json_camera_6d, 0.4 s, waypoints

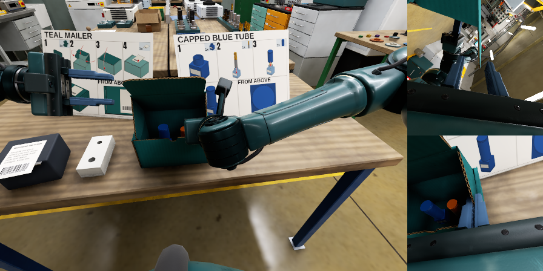R 8 -32 470, -10 -20 97, 99 -7 9, 2. L -193 -91 366, 99 2 17, 4 -99 -12, 37. Base. Camera 404, 0 -76 -65
{"right": {"position": [0.008, -0.032, 0.470], "rotation": [-0.052, -0.977, -0.205, 0.994, -0.071, 0.088], "gripper": 0.002}, "left": {"position": [-0.193, -0.091, 0.366], "rotation": [-0.166, -0.125, 0.978, 0.042, -0.992, -0.120], "gripper": 0.037}, "base": [0.000, 0.000, 0.000]}

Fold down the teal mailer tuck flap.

{"right": {"position": [0.008, -0.032, 0.470], "rotation": [-0.054, -0.980, -0.192, 0.993, -0.073, 0.093], "gripper": 0.000}, "left": {"position": [-0.191, -0.102, 0.362], "rotation": [-0.090, 0.139, 0.986, -0.110, -0.986, 0.129], "gripper": 0.037}, "base": [0.001, 0.000, 0.000]}
